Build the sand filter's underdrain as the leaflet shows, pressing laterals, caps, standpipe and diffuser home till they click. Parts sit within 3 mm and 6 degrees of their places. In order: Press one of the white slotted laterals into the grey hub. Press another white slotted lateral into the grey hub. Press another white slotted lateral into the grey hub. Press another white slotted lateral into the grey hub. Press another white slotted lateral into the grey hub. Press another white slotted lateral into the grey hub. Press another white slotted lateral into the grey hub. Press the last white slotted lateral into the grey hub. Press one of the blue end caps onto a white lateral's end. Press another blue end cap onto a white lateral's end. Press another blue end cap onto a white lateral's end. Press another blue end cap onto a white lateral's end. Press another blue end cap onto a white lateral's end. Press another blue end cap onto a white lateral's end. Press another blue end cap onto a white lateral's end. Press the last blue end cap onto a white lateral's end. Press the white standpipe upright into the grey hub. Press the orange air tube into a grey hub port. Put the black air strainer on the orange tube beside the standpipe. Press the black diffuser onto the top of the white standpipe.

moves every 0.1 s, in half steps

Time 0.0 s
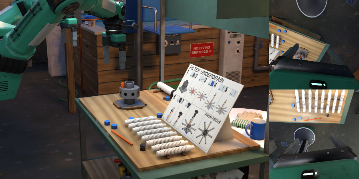C516 R480583640499600500555500416110e447507556 L418577744501600500444501583110e346536802

R498498500 L498498500
B502497495
B506490483
B511480467
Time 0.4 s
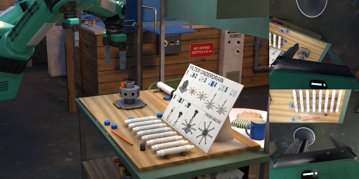C516 R481582637500600500553500415110e447507552 L421577742501600499446501584110e352536801

L505500493 B515470452
B519463441
B521459434
B521458432
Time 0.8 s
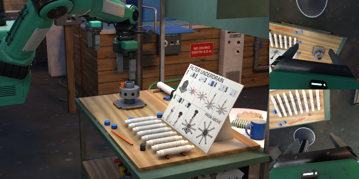C516 R493583598499600500536501407110e443507526 L455577712500600500464501593110e391536787

B519460435
B517466444
B514473455
R493496507 B509483470
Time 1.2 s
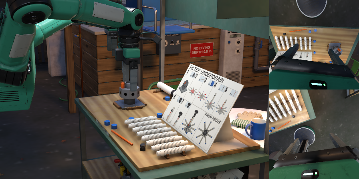C516 R496583565499600501521501402110e435507501 L476577685500600500478500598110e427536767

B504493487
hold
hold
hold
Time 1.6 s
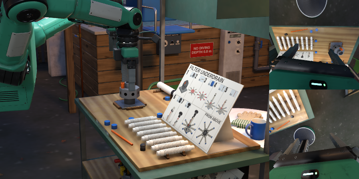C516 R495582565500600500520500402110e433507498 L476577685501600499479501598110e432536765

hold
hold
hold
hold
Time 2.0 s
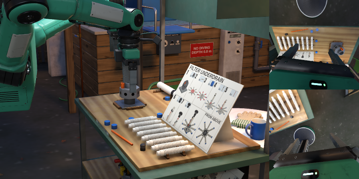C516 R496583564499600500520501402110e433507498 L477577683501600500479500598110e432536764

hold
E508501
E531504
E564509
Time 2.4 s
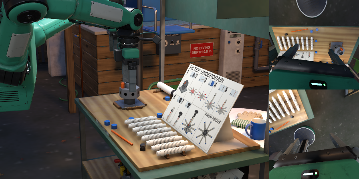C516 R496583564499600500520500402110e433507498 L477577684501600499479501598110e432536764

E597513
E620516
E629517
E621516
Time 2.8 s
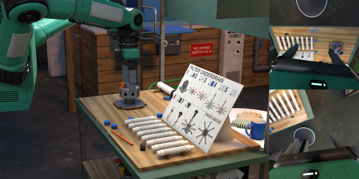C516 R496583564499600500520500402110e433507498 L477577684501600500479501598110e432536764

E597513
E561508
hold
hold
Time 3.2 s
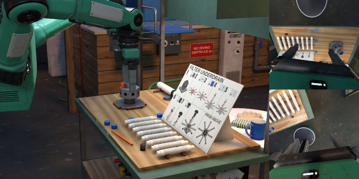C516 R496583564499600500520500402110e433507498 L477577684501600500479501598110e432536764

hold
hold
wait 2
L502498504500494500500
L506498509500486500500
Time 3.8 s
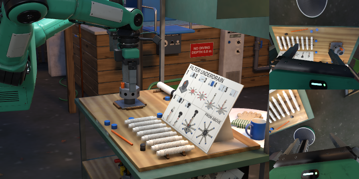C516 R496583564499600500520500402110e433507498 L477577684501600500478501597110e432536764

L514500518499474502500
L522500527499460504500
L529500537499444504500
L537498544498434503500e490498507
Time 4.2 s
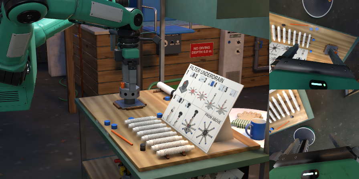C516 R496583564499600500520500402110e433507498 L481577688498600499456500590110e431537766

L542498547498428503500e488498509
L544498548496424502500e492500507
L545500550496424502500e492502507
L545500550496424502500e494502505
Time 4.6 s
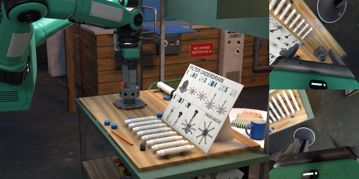C516 R496583564499600500520500402110e433507498 L493577700497600494412500547110e428536767

L546500548494422501500e495500504
L548498549494422501500
L548498549496424499500
L548500549495424496500
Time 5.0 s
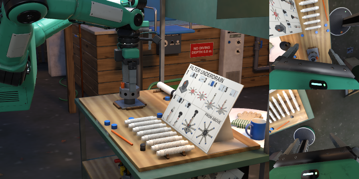C516 R496583564499600500520500402110e433507498 L504577710501599489400500491110e427536768

L548500549495424496500
L548498549495422496500
L550498550495422496500e501490496
L550498550496424495500e505490494
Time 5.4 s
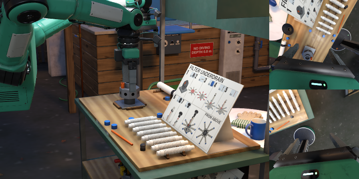C516 R496583564499600500520500402110e433507498 L515578721510599487422500437110e427536769

L548498552498424493500e509494492
L548500552498422493500
L548498552498422493500
L548496552500424493500
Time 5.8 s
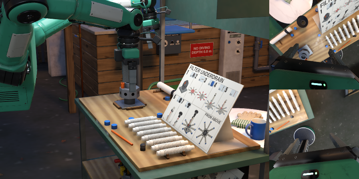C516 R496583564499600500520500402110e433507498 L526578732519598493470499405110e428535767

L546498552502426494500
L542498547502430494500
L534498541502440494500
L527498533502454494500
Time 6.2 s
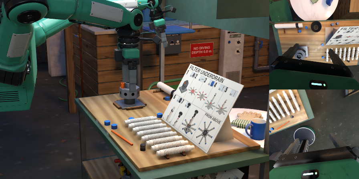C516 R496583564499600500520500402110e433507498 L536578743523597505521500402110e433534763

L517498523501468496500
L507498513501480498500
L501498506501492498500
hold
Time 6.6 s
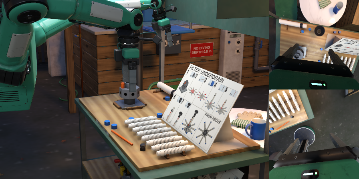C516 R496583564499600500520500402110e433507498 L539578746524597509537500407110e435533761

L497498500
hold
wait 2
L496498499
hold
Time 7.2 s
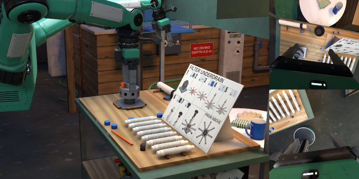C516 R496583564499600500520500402110e433507498 L539578746524597509537500407110e434533761

L496496499
hold
hold
hold
L493504492501500498460e500496497
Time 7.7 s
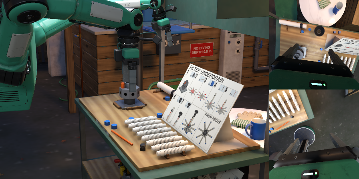C516 R496583564499600500520500402110e433507498 L539577746524597509537500407110e434533761

L487512485501498496460
L479522471502498491460
L470536457504498488460
L459552441507496485474
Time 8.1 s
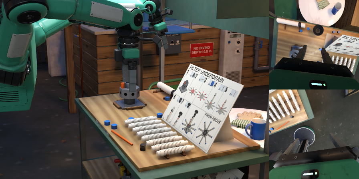C516 R496583564499600500520500402110e433507498 L536581741528595511538499407054e430533764

L452566431509496482500
L446576426508498483500
L444580422507500485500
L444586425507502488500e511514498
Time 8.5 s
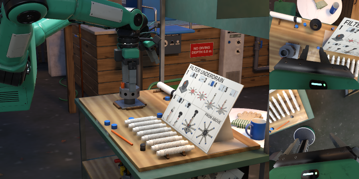C516 R496583564499600500520500402110e433507498 L524599724541589518540500408038e427535768

L447590427507504490500e523516490
L449592428506504492500e532526484
L452596428503502492500e541536479
L455596428502502494500e549542472
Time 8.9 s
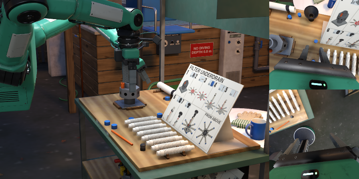C516 R496583564499600500520500402110e433507498 L513619708548585521538502407038e433540765

L456598429502502494500e553548467
L461596432500502493500e554554463
L465590438500500493500e552558462
L470574447e545554461
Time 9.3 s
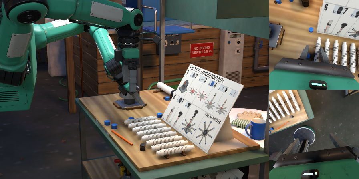C516 R496583564499600500520500402110e433507498 L505640693552583521537501407038e444551757

L474560458500500497500e533544470
L483540472500502497500
L489522484
L492510494
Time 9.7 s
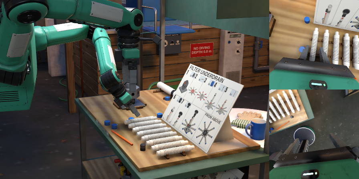C516 R496583564499600500520500402110e433507498 L502650686553582521537500407038e449559752

L496502499
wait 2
L499498502
hold
L500498503
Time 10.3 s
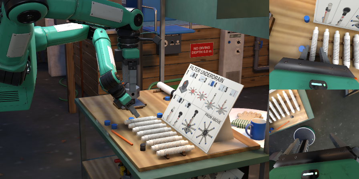C516 R496583564499600500520500402110e433507498 L502650686553582521536500407038e450559752

hold
hold
hold
L500504503
L505510506
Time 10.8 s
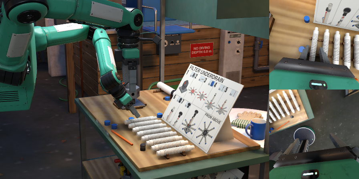C516 R496583564499600500520500402110e433507498 L502651687553582521537500407038e449559752

L511520508
L517528511500498500500
L522532511e507522490
Re505500504 L520532510e506518492
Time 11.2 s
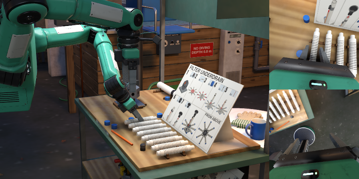C516 R496583564499600500520500402110e433508498 L507657689553582522537500407038e450563751

R497498500 L512524507e505516494
L508514506e504510498
Le501504498
hold
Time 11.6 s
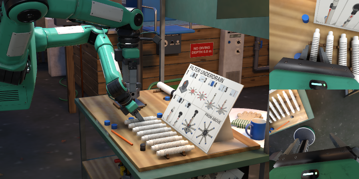C516 R496583564499600500520500402110e433507498 L509660690553582522537500407038e451565751

hold
L499498502498500499462
hold
hold
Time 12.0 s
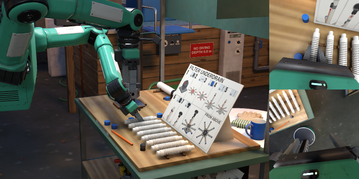C516 R496583564499600500520500402110e433507498 L509660690553582521537499407022e451565751

hold
L497498500
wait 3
L497488500
L497476500
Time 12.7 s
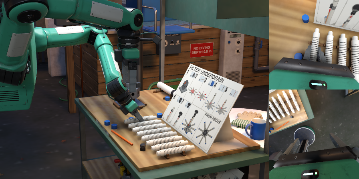C516 R496583564499600500520500402110e433507498 L508659689553582521537499407023e451565751

L498458503500498500500
L498440506503494500500e496464502
L493424515504480501500e499452494
L491418528506464502500e501452488
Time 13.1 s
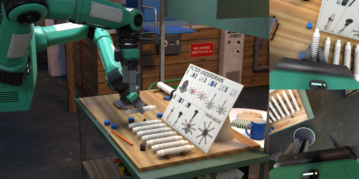C516 R496583564499600500520500402110e433508498 L508646692550582528547501412023e449557752

L487420543509444504500
L485430556512428507500
L486452565515420507500
L486478567514416508500e521504473
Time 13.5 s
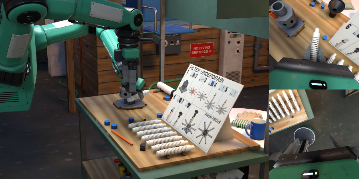C516 R496583564499600500520500402110e433508498 L505634704524580555584511448022e451551749

L488504569511416508500e520520477
L491520568507418510500
L493534565501424508500
L498538559498430506500
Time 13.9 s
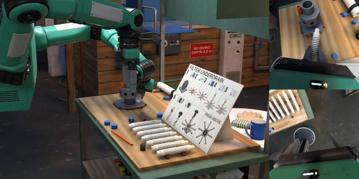C516 R496583564499600500520500402110e433507498 L504639718483578560598519504022e453558746

L501538548495442504500
L504534538494454501500
L501524526497470500500
L499514517498482499500
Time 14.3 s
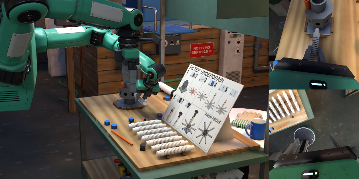C516 R496583564499600500520500402110e433507498 L505646725464580549592521533022e453566747

L498506509498490499500
L499502504
L498500506
L496500505
